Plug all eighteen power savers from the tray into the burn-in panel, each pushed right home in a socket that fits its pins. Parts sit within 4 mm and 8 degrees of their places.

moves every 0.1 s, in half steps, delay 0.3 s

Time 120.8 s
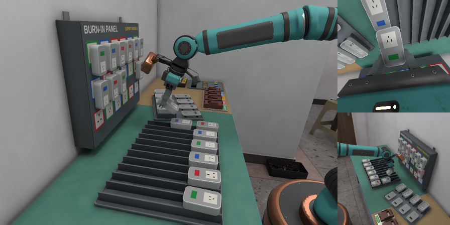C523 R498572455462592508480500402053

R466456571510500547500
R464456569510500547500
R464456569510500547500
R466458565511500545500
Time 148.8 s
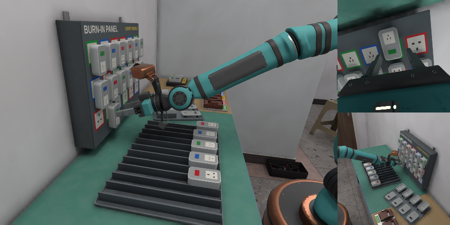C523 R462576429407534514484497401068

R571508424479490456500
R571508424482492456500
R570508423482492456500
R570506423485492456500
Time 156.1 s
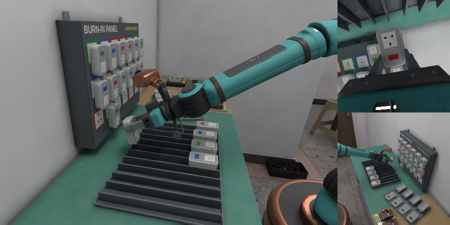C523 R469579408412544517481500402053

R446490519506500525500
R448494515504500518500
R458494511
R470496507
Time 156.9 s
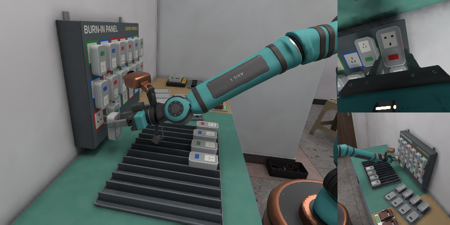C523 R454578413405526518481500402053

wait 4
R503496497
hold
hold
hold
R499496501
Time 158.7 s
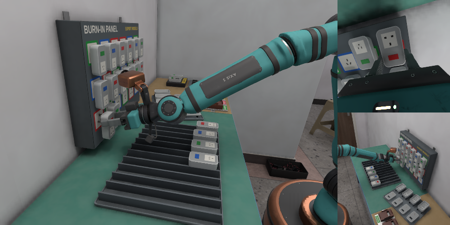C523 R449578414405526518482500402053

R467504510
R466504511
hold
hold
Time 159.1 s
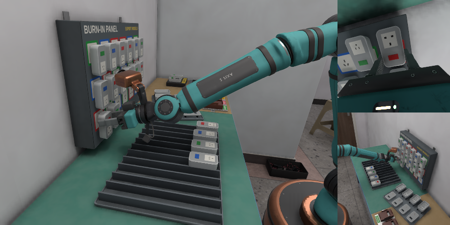C523 R447578414405526518482500402053

R487500504
R499498499
R501498499
R503498500500500500516
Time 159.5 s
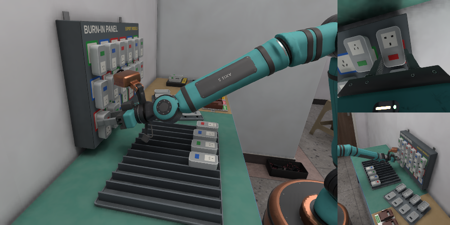C523 R446578414405526518482500402053

hold
hold
R503494500
R506494497
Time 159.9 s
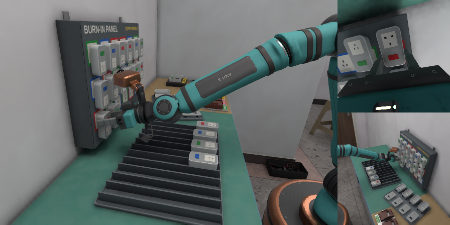C523 R446578414405526518482500402068

R516492496
R530490493
R550486488499500493500
R562488486497500483500
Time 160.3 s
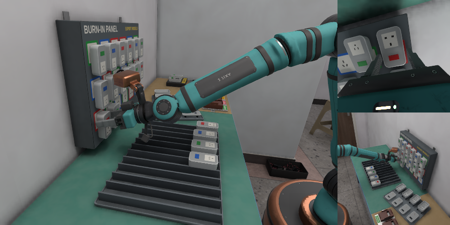C523 R446578414405526518482500402069

R558490485494500477500
R550496488494500477500
R537500489496502479500
R533502490497502480500
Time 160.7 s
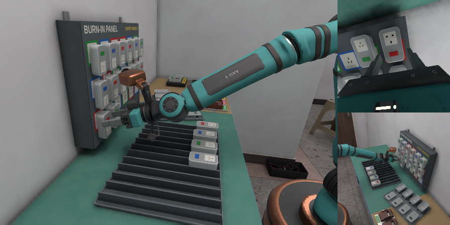C523 R455576413407531518482500402069

R531500489496500482500
R531500489496500482500
R531500489496500482500
R534502489496500479500
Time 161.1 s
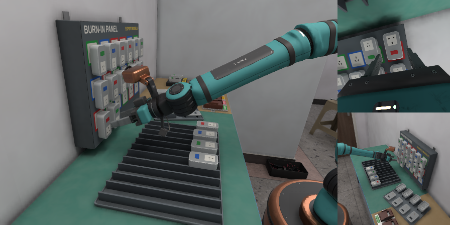C523 R461576411412543518481501402069

R540502486494500475500
R547502485493500473500
R558504479492500466500
R569508474490500459500
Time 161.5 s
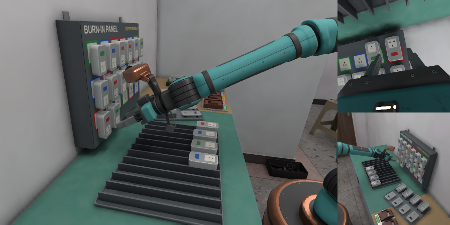C523 R466577409417553516481500402069

R578508468489500452500
R581508465488500450500
R582506467488500450500
R584506468489500452500
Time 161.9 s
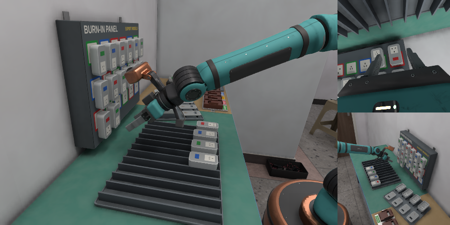C523 R476578406430570514481500402069

R584506468490500450500
R584508468490500450500
R582508469489500449500
R582508469488502450500
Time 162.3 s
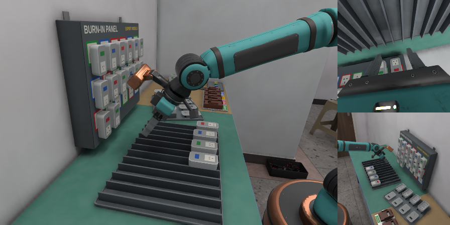C523 R490580401453588509481500402069

R584510471490502450500
R584512471490502450500
R584514471490500450500
R581516471489500452500
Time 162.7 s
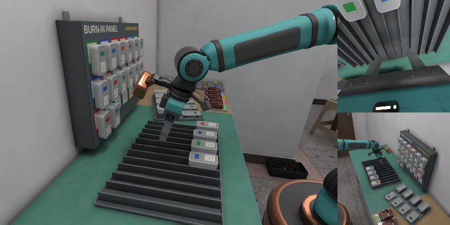C523 R504581396480598503481499402069

R572520474490502456500
R561524479493502462500
R545526486496502470500
R533528490497500480500
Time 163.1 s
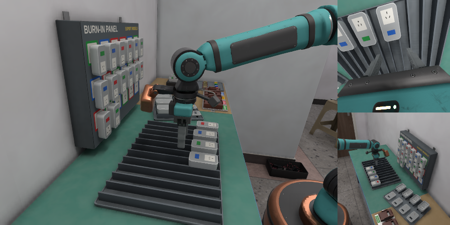C523 R518584391508600498481499402069

R520522494
R511516497
R506508500
R503504500
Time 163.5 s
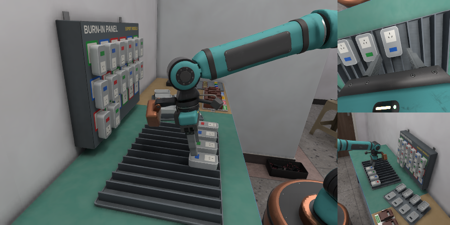C523 R525589388525597495480500402069

hold
hold
hold
R503506500
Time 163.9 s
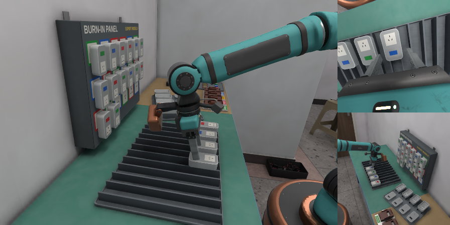C523 R526591388525597495480500402069

R504516501
R506532503
R504540501
R504538501
R503532500
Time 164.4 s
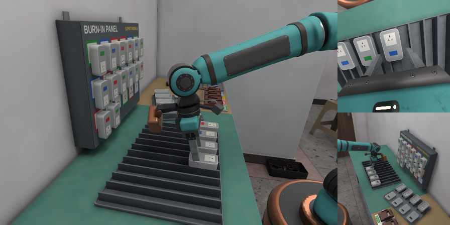C523 R526593388525597495480500402069

R503518500
hold
hold
R501498499500500500479
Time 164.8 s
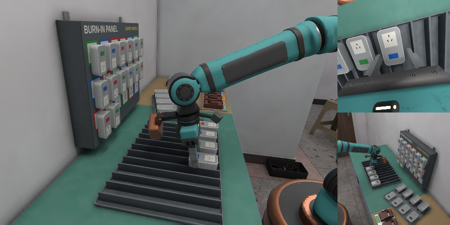C523 R527599388525597495480500402069

hold
hold
hold
R503496500
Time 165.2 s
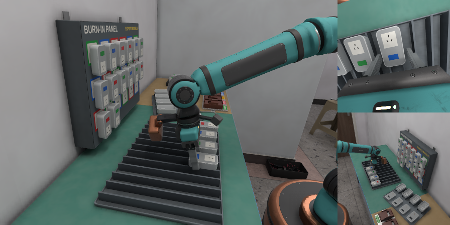C523 R527600388525597495480500402056

R503484500
R501470499500500503500
R497450500500500511500
R494438500500500523500
R490430507501500535500
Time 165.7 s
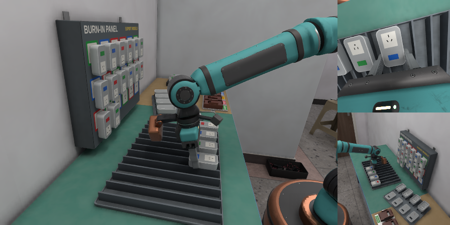C523 R527599388525597495480500402053

R484432513501500544500
R474438525501500547500
R464446538503502548500
R456456552503504548500
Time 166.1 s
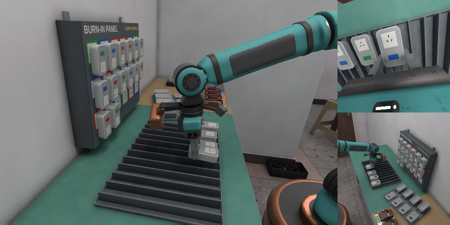C523 R525589389512599495480497402053

R450466563505506548500
R446474573505506548500
R442480577508506548500
R442488583510506547500
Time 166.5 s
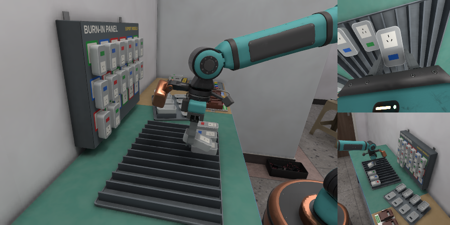C523 R519580395484599495481492402053

R439492586510506547500
R437498590512506547500
R434500593512506547500
R433502594515506547500
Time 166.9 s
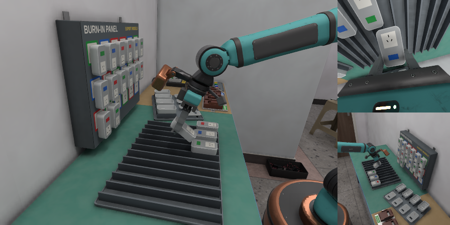C523 R508578408457591500480490403053

R432502596515506547500
R429502596517504545500
R426502593517504545500
R423502590517502545500
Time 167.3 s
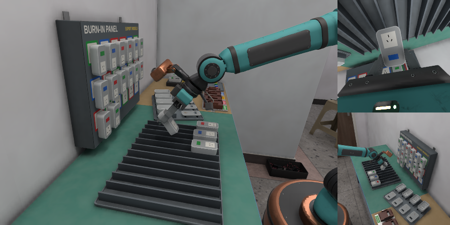C523 R497578424435575507479491403053

R419498586517500545500
R416498580518500544500
R416496572518498541500
R425496558515498535500
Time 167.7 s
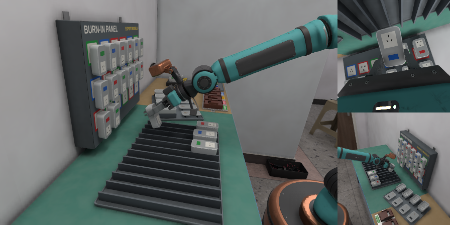C523 R483578439417555514479494402053

R433494541513498530500
R448494524508500520500
R460496514
R475494506501500504500
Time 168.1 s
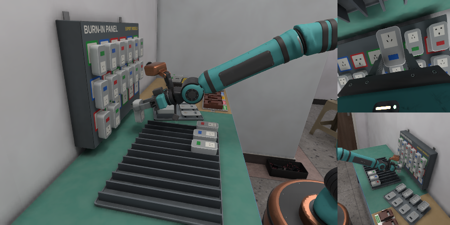C523 R469578450407533517481499402053

R483496503
hold
hold
hold
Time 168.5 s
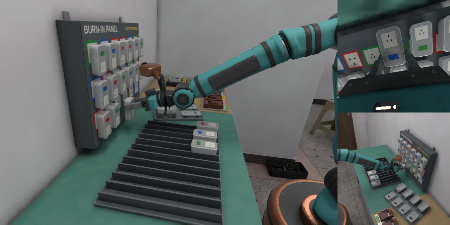C523 R461578453405526518481500402053

hold
R499496501
R493494501
R489496503
R483496503
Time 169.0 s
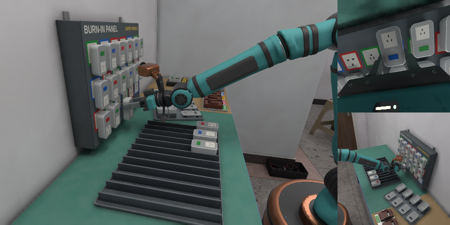C523 R461578453405526518481500402053

R479498504
R473500504
R469500505
R465500507
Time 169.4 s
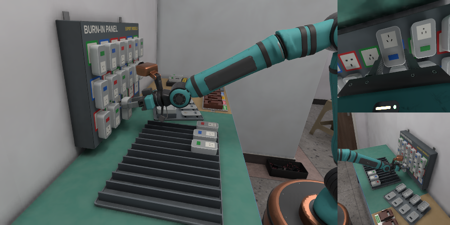C523 R458577454405526518481500402053

R466502505
R469502505
R466504505
R465506507
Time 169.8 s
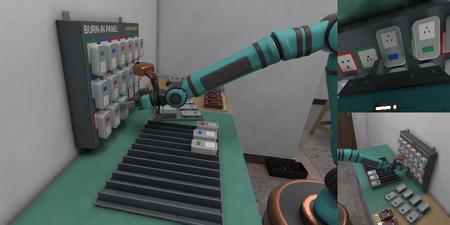C523 R455577454405526518481500402053

R465506507
hold
hold
R486500503
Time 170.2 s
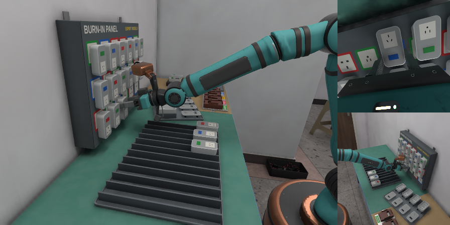C523 R454578454405526518481500402053

R499498499
R501496499
R501496499500500500515
hold
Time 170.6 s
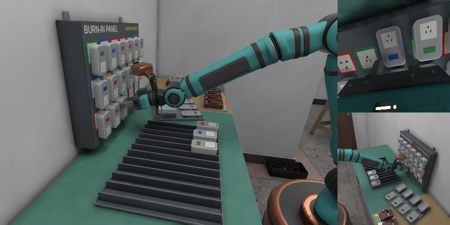C523 R454578454405526518481500402053

hold
hold
R507494499
R516494496
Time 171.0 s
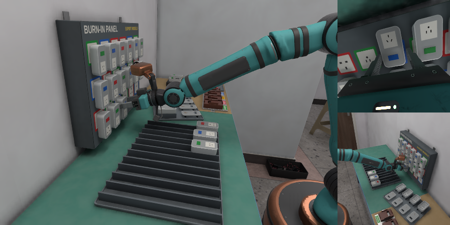C523 R454578454405526518481500402068

R527492493
R550488488499500496500
R568484481496502487500
R581488471492502474500
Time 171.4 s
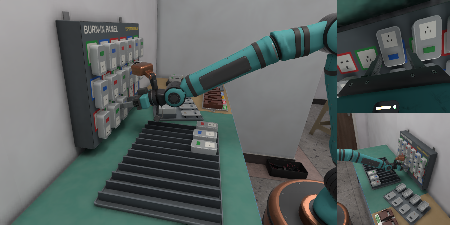C523 R456577454405526518481500402068

R582494461487502465500
R581502454486502457500
R581506451486502455500
R581506448486502455500
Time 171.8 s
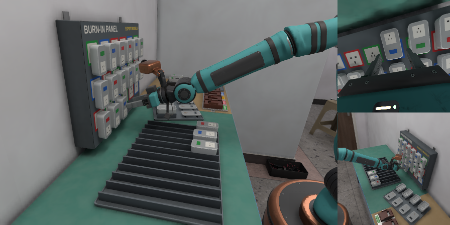C523 R468576450409538518480499402068

R580506447486500455500
R578508445486500455500
R575508445486500455500
R575508445488500453500
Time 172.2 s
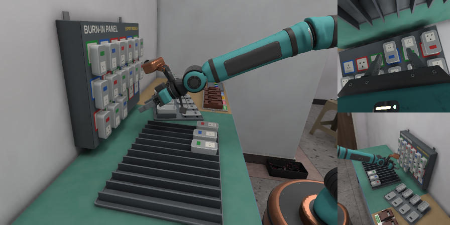C523 R481577442423561515478497402068

R572506445488500453500
R574506444488498453500
R572508445488498453500
R571508447489498455500
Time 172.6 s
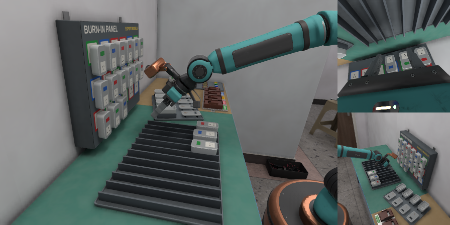C523 R494579433442581510477496403068

R570508448489498455500
R568510449489498455500
R567510451490496453500
R564512454490496453500
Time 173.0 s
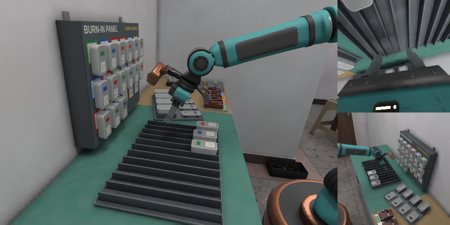C523 R507581424466594504477496403068

R562512455490496453500
R561514457490498453500
R558516459493498453500
R551520466495498458500
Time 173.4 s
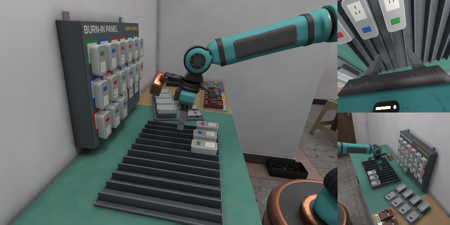C523 R518583416493600498478497402068

R543522472496496462500
R531522480496498470500
R521522485496498479500
R511518492497500489500
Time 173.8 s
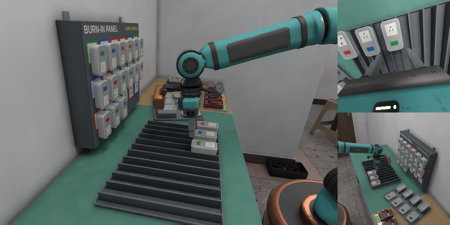C523 R527586410518598495479499402068

R509514494499500493500
hold
hold
hold
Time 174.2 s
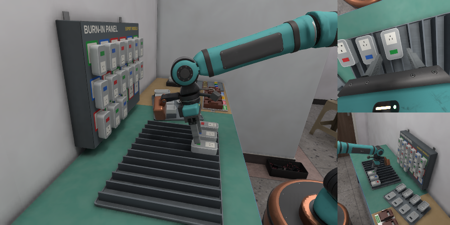C523 R530590408528596494480500402068

hold
R506506500
R510516499
R510530499
R507538499
R503540500
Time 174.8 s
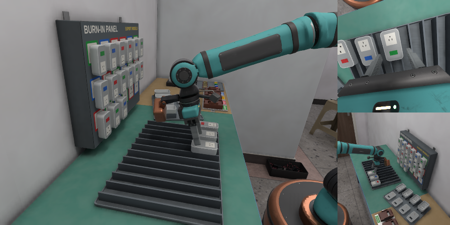C523 R530591408529596494479500402068

R503532500
R503518500
R501506499
hold
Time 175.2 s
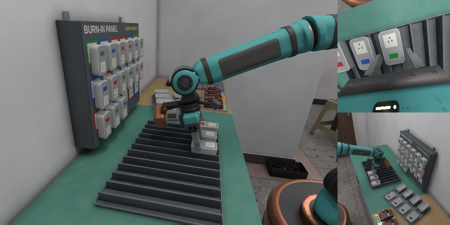C523 R531598408529596494479500402068

R501498499500500500479
hold
hold
hold
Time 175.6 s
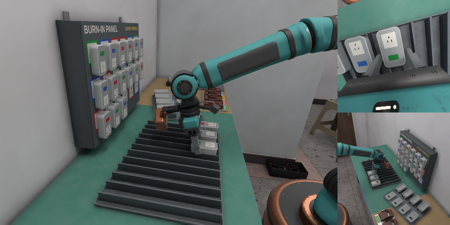C523 R531600408529596494479500402062

R501494499
R501484499
R501468499501500504500
R503450500504500513500
R504436501507500524500
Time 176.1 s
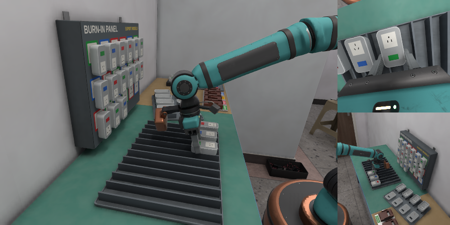C523 R531600408529596494479500402053

R504434507513500535500
R501440516514500543500
R487452532517504545500
R470464552517506545500
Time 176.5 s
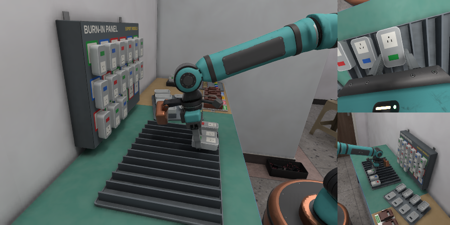C523 R531592408521598496479501402053

R454472568517508545500
R447478575517508545500
R444480577517508545500
R443480579518508547500
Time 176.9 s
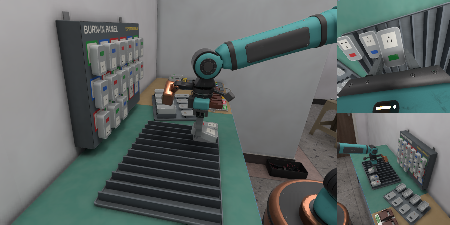C523 R528584414494600505477503403053

R440478582518508547500
R437478584518506547500
R434478587518504547500
R433478589517502548500
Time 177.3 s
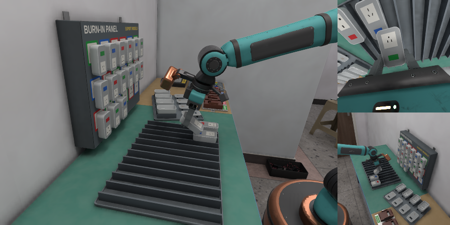C523 R518581428469594514471505404053

R432478590517500548500
R430478592514498548500
R426480593514496548500
R423478593514494548500
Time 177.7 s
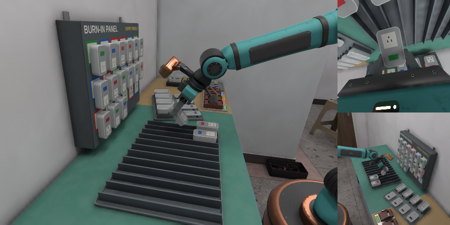C523 R506577442445580524467505406053

R417478590514492548500
R415480587512490547500
R410484577510486544500
R411488563507482541500
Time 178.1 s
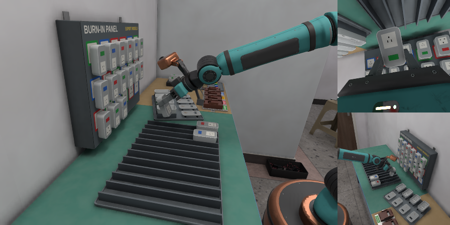C523 R493574458424559527468503405053

R416496546505482534500
R425502529504486524500
R439510515503490514500
R453516507
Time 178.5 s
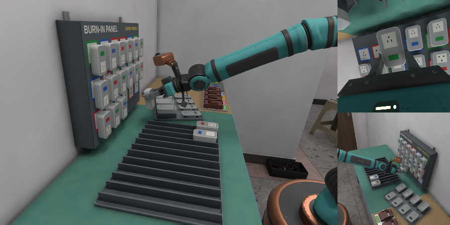C523 R477572470410537522476501403053

R470520504
R483520503
R490516501
R496510501
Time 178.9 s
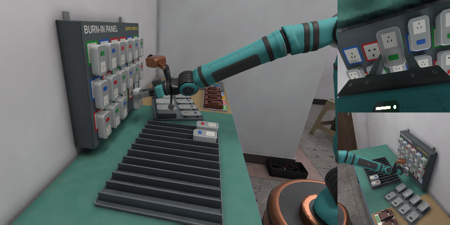C523 R467574473406529517482500402053

R497504500
hold
R501498499
hold
